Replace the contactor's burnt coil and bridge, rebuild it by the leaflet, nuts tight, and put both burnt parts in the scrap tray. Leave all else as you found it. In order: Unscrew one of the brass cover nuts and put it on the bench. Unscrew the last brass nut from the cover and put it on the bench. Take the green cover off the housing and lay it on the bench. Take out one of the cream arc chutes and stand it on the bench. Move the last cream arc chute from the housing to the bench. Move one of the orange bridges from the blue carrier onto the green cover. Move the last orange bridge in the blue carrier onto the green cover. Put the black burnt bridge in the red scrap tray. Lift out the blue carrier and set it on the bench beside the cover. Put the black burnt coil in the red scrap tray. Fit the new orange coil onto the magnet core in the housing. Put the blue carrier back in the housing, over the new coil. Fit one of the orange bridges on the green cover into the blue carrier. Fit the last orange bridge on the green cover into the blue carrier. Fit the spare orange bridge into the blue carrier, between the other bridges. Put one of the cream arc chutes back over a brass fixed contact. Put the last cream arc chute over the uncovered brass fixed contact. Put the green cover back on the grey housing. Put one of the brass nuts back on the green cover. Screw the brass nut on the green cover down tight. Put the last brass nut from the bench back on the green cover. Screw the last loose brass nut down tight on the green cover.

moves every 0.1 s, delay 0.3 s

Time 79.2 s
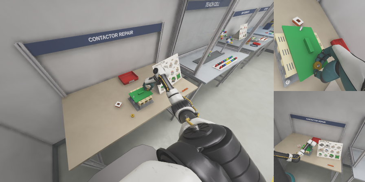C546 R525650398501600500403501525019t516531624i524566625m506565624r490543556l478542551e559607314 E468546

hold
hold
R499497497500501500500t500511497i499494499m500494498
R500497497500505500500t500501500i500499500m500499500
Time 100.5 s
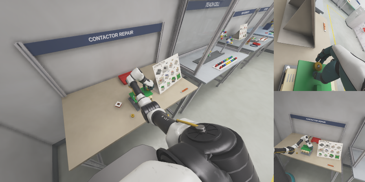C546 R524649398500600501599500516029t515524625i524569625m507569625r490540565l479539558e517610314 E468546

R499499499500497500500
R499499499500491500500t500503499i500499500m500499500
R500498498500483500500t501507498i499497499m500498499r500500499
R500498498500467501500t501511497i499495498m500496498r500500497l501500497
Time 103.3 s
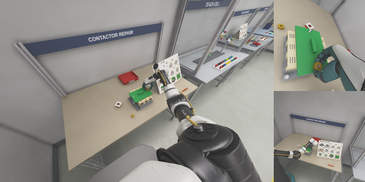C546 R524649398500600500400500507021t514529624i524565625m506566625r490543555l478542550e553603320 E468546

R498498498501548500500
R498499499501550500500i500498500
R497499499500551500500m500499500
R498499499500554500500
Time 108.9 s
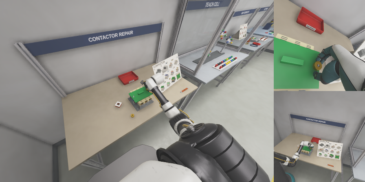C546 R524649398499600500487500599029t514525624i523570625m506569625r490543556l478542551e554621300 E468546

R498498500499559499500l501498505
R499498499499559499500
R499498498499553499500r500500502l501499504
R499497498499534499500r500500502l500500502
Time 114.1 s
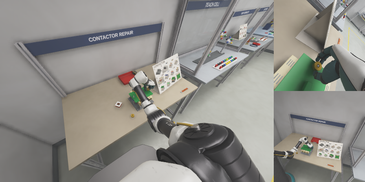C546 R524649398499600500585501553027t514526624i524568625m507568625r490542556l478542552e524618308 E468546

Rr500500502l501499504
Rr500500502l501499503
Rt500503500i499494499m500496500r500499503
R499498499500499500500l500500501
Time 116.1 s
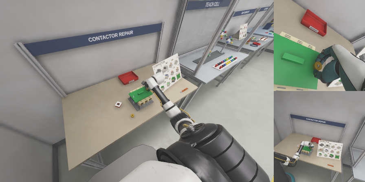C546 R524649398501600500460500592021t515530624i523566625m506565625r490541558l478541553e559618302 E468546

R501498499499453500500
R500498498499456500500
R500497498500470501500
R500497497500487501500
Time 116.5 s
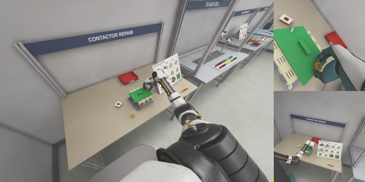C546 R524649398501600500411501546021t514530624i523566625m506565625r490542557l478542552e562609311 E468546

hold
hold
Rt501504499i500497499m500498499
R500497498500505499500t501500500i500499500m500499500
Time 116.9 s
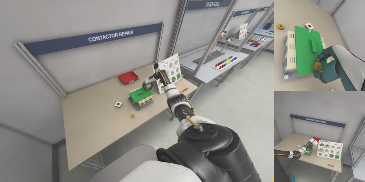C546 R524649398500600500400500505021t515529624i523565625m506565624r490542556l478542551e553602320 E469546

R500497498500521499500t501498500i500502500m500502500
R501497498500539499500t501498500i500503500
R500497497500548500500
R499497497501549501500t500499500
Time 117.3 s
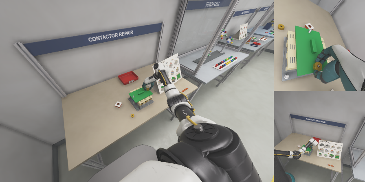C546 R524649398500600500400500507022t514529624i524566625m506566625r490542556l478542551e554603320 E468546

R498498498501549501500
R498499499501550500500i500499500
R498499499500552500500m500498499
R499499499500554500500
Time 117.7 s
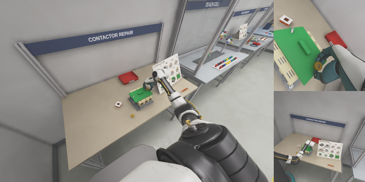C546 R524648398501600499420501561027t515527624i524569625m506569625r490542556l478542551e564611308 E468546

R499499499500558499500m500498499
R499499499500560499500i499499500
R498499499500561499500m500499500
R498499499500560499500i499498500m500500501
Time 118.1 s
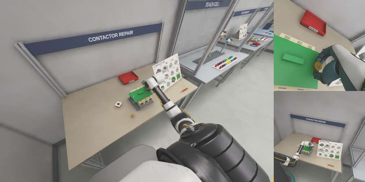C546 R524648397499600500479500598027t515527624i524569625m507568625r490542556l478542551e556620301 E468546

R498498499499560499500i500499500
R498498499499560499500m500501500
R498498500499559499500
R499497499499542499500
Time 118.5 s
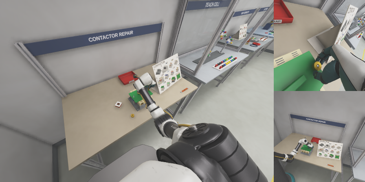C546 R524649398499600501558500582026t515527624i523568625m507567624r490542556l478542551e534623303 E468546

R499497498499520499500
hold
Rt500499500i500501500r500499504l500499501
R500497498
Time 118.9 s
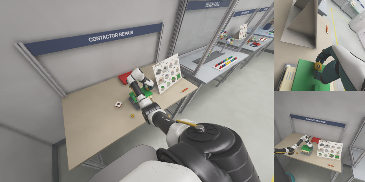C546 R524649398499600500598501520026t515526624i523567625m507568624r490542556l478542551e518611314 E468546

Rt500503501i501496500m500497501r500498509l501497508
R499498499500499500500
R499499499500496500500t500504500i500496500m500496500
R500499498500490500500t501504499i499498499m500499499
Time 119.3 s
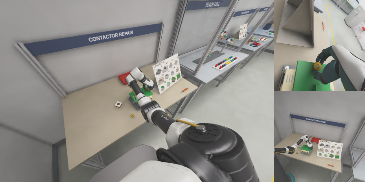C546 R524648398500600500599500516027t515526624i523568625m507568624r490541559l478541552e517610315 E468546

R500499498500480500500t501509497i499496498m500497498r500501498l500500498
R500498498500464500500t501514496i499493498m500495498r500500497l501500497
R500498499500450500500t500509498i499494499m500497499r500500497
R500498498501444500500t500509498r500500497l501501497
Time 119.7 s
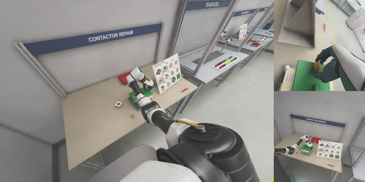C546 R524648398500600500598500522023t515528625i524566626m506565625r490540566l479539559e518611314 E468546

R500498498501443500500r500500497
R500498498500443500500t501511497i499493498m500496499r500500497l500500498
R500498499500442501500t502512496m499495498r500500497l500500498
R500498498500443501500t502513496i499492498m499494498l500500498
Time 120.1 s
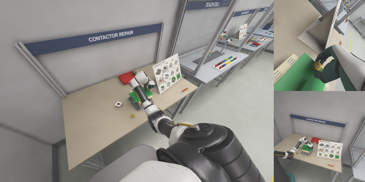C546 R524648398500600500567500574021t515529624i524566625m507565625r490540563l479539556e530621305 E468546

R500498498500443501500r500501497l500501498
R500498498500447501500
R500498499500449501500i499491497l500501499
R500498499499451501500r499501499l500501499
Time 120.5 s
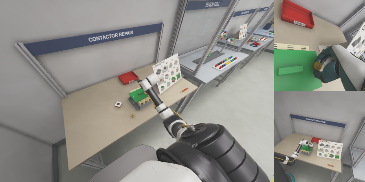C546 R524649398501600500494500600020t515530624i524566625m506565625r491540559l479540553e551622300 E468546

R500498499499452501500
R500498499499452501500
R500498498500452500500r500501499
R499496498500456500500
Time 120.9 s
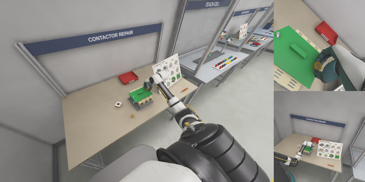C546 R524649398501600500430500572020t514530624i524566625m505565625r490541557l479541551e563613306 E468546

R499492498500472501500
R499488497
R500484497
R500483497t502511497i499493498m501496498r500501500
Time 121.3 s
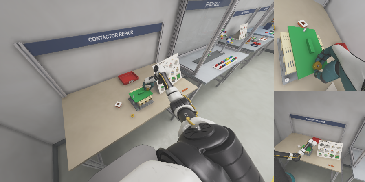C546 R524649398501600500401501515020t514530624i524566625m505565625r490542556l478542551e556604318 E468546

R500488498t502512497i498492498
R500494499t501508498i499494498m500498499
hold
Rt502510497i499493498m500497499
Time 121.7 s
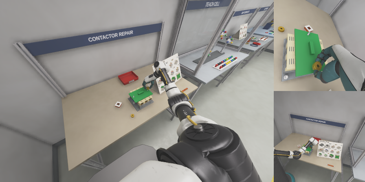C546 R524644397500600500400500505020t514530624i524566625m506564624r490542556l478541551e554601320 E468546

Rt502513497i498492498m500495499
R501494499500501500500
R503488500500502500500i499491498
R508487503500506500500m500495498
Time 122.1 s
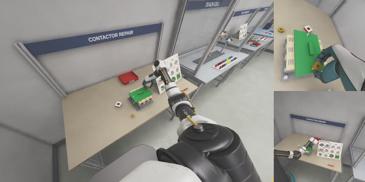C546 R524643398500600500400500505021t514529624i524566625m506565624r490543556l478542551e554601321 E468546

R514492506500512500500
R519497509500517499500
R522498511500519499500
R522498511500520500500
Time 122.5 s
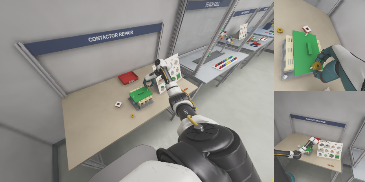C546 R526640399500600500400500509020t515530624i524566625m506564625r490543556l478542551e556600321 E468546

R522497511501520500500
R522498510501520500500
R522497510501519500500
R523498508500519500500
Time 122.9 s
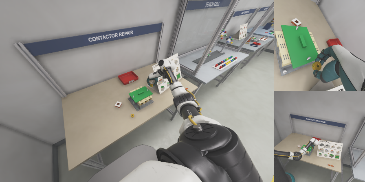C546 R534640403500600499406500533020t515530624i524566625m506564625r490543556l478542551e561599319 E468546

R522498506500519500500
R523498504500520500500
R523498502501520499500
R523498500501520499500
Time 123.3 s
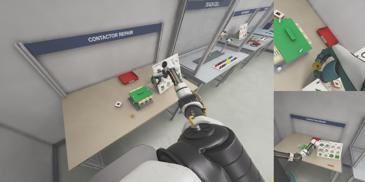C546 R543640408500600500418500557020t515530624i524566625m506564625r490543556l478542551e567599317 E468546

R523498497500520500500
R523497495500519500500
R523498494500519500500
R522498492500519500500
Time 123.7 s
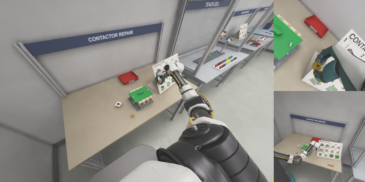C546 R552640409500600500437500578020t515530624i524566625m506564625r490543556l478542551e575598312 E468546

R523498490500520500500
R523498488500520499500
R523498487500520500500
R522499487500520500500
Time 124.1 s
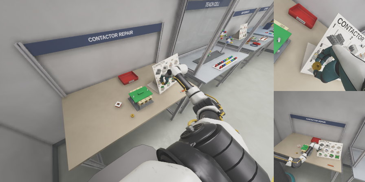C546 R562640408500600500460500592020t515530624i524566625m506564625r490543556l478542551e584596306 E468546

R520500487500520500500
R517504489500518500500
R515507491500517500500
R513516492500512500500
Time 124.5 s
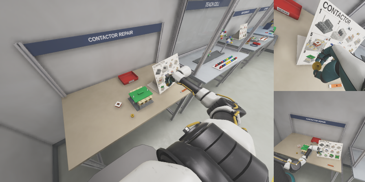C546 R571640403500600500487500599020t515530624i524566625m506564625r490543556l478542551e594588300 E468546

R510526493500506500500
R507535495t501514496i498490497
R502539498
R499540499
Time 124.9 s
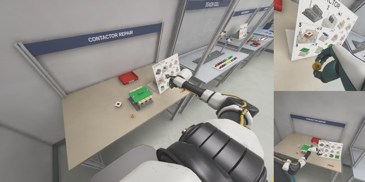C546 R578643400500600500509500600020t515530624i524566625m506564625r490543556l478542551e598584298 E468546

R498540499
R498536499
R498529499
R499520499
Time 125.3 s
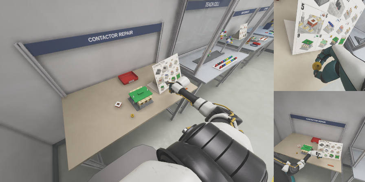C546 R580659399500600500510500599020t514530624i524565625m506564625r490543556l478542551e590599295 E468546

R499513499
R500507499
R499502499
hold
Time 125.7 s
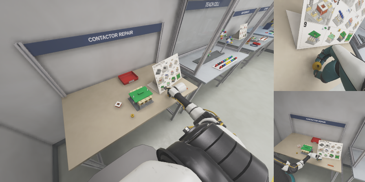C546 R580672399500600500510500599020t514530624i524565625m506564625r490543556l478542551e582608295 E468546

hold
Rt502513497i498491498m500496499
Rt501506499i499496499m500498500
Rt500499500i500501500m500501500
Rt500498500i500502500m500502500
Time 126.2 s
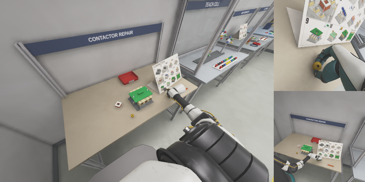C546 R580674399500600500510500599020t514530624i524565625m506564625r490543556l478542551e581609295 E468546

Rt500496500i500504500m500504500
Rt500493500i500506500m500507500r500499502l500499501
Rt501494500i500504500m500505500r500497504l500499503
Rr500498506l501497504
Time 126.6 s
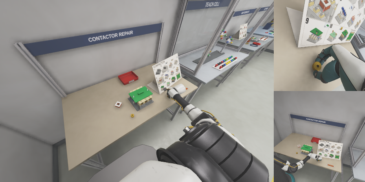C546 R580674399500600500510500599024t514527624i524567625m506566625r490543556l478542551e581609295 E468546

Rt501499500m500501500r500499503l501499505
Rr500500502
Rr500500502l500500502
R499494499l500500502
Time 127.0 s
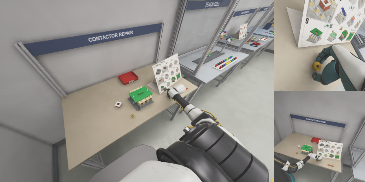C546 R580674399500600500510500599036t515521624i524572625m506572625r490540561l479539555e581609295 E468546

R499488499r500500502
R499480499r500500502l500500502
R499476499r500500502
R499480499r500500502
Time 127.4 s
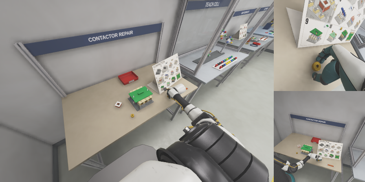C546 R580673399500600500510500599036t515521624i524572625m506572625r490540563l479539558e581609295 E468546

R499489499
hold
hold
R500496499t500502500i500499500m500499500
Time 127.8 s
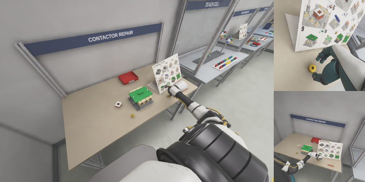C546 R579666399500600500510500599036t515521624i524572625m506572625r490540566l478539559e586605295 E468546

R500486499t500505500i500495500m500495500
R500474499t500502500i500499500m500499500
R499461500t501507498i500497499m500497499r500500499l501500499
R498454499t500502500i500498500m500499500r499500500l501500500
R491452501500499500500t501507498i500495499m500496499r500500498l500500499
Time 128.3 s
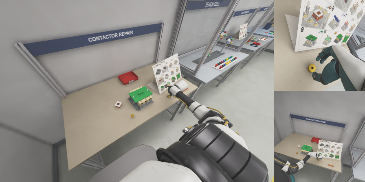C546 R580664399500600500510500599032t515523624i524570625m506571625r490540566l478539559e588603295 E468546

R482456502500497500500t501511498i499494499m500494499r500500497l500500497
R467469506499493500500t500501500i500499500m500499500r500500501l500500501
R454481510499488500500t499494502i500503501m500502501r500500502
R444493511499485501500l500500502
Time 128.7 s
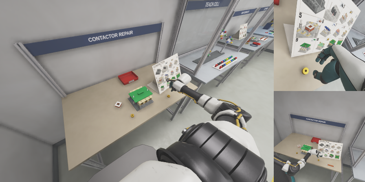C546 R579648399500600500510499599024t515528624i524567625m506568625r490540565l479539559e596588296 E468546

R442497511500485500500
R441498506500485500500
R441498500501485500500
R443498492501485500500
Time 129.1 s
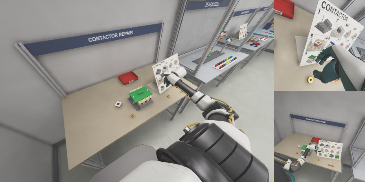C546 R563639403500600500496500600024t515528624i523567625m506567625r490540566l479539560e588597301 E468546

R444498485500485500500
R446497478500485500500
R448497473500485500500
R452498471500486500500
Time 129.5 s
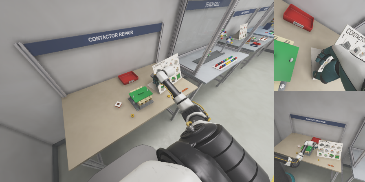C546 R540640404500600500475500597026t515526625i523567625m506567625r490540566l479539560e570609305 E468546

R456498473500487500500
R465498478500490500500
R474498484500493501500
R486498491
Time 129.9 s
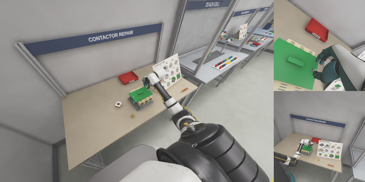C546 R519639395500600500456500590026t515526625i523567625m506567625r490540566l479539560e559617303 E468546

R495499496
hold
hold
R500507498
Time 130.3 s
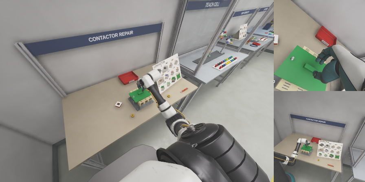C546 R508639388500600500447500585026t515526625i523567625m506567625r490540566l479539560e552621301 E468546

R499516498
R499521498
R499518498
R500514498500500499500
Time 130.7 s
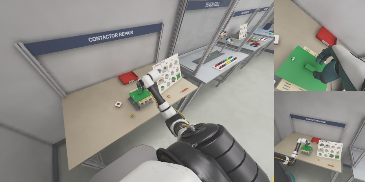C546 R508640388500600500447500585026t515526625i523567625m506567625r490540566l479539560e552622301 E468546

R500510499
hold
R499501499
hold
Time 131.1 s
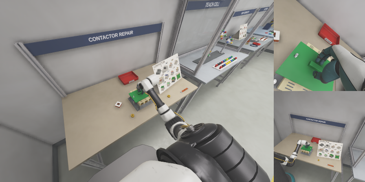C546 R508648388500600500447500585026t515526625i523567625m506567625r490540566l479539560e551624298 E468546

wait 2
Rt500506500i500495500m500496500
hold
Rt500506500i500495500m500495500
Rt500505500i500495500m500495500
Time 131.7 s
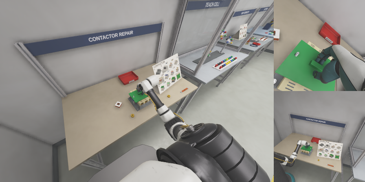C546 R508650388501600500447500585026t515526625i523567625m506567625r490540566l479539560e550624297 E468546

Rt500505500i500495500m500495500
Rt500501500i500499500m501500500
Rt501507497i499497498m500498498r500500499l500500499
Rt501514495i499494497m500495497r500500497l501500497
